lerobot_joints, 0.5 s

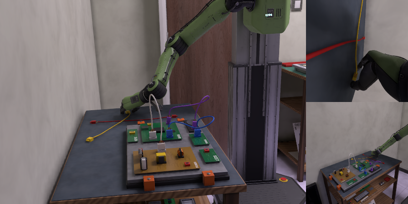R joints -20 52 66 -80 57, 114 -696 794, -77 -24 -59, 29 -96 0, 23, tips 15 20 125, 15 73 126, 6 44 74, -10 41 66. Torso joints 752. Base. Camera 1671 -613 1271, -96 3 -27, 4 100 -5
{"j1.pos": -20.5, "j2.pos": 52.3, "j3.pos": 65.8, "j4.pos": -80.1, "j5.pos": 56.9, "grip.pos": 24, "thumb_x.pos": 14.8, "thumb_y.pos": 20.4, "thumb_z.pos": 124.6, "index_x.pos": 15.2, "index_y.pos": 73.2, "index_z.pos": 126.0, "middle_x.pos": 6.2, "middle_y.pos": 43.6, "middle_z.pos": 74.1, "ring_x.pos": -9.9, "ring_y.pos": 40.5, "ring_z.pos": 65.8, "t1.pos": 751.6, "forward.pos": 0.0, "left.pos": 0.0, "turn_left.pos": 0.0}

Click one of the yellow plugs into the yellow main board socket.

{"j1.pos": -20.5, "j2.pos": 52.2, "j3.pos": 65.7, "j4.pos": -80.0, "j5.pos": 56.9, "grip.pos": 11, "thumb_x.pos": 14.9, "thumb_y.pos": 28.8, "thumb_z.pos": 124.7, "index_x.pos": 15.2, "index_y.pos": 62.0, "index_z.pos": 126.1, "middle_x.pos": 6.1, "middle_y.pos": 43.8, "middle_z.pos": 74.3, "ring_x.pos": -9.9, "ring_y.pos": 40.5, "ring_z.pos": 65.9, "t1.pos": 751.6, "forward.pos": 0.0, "left.pos": 0.0, "turn_left.pos": 0.0}
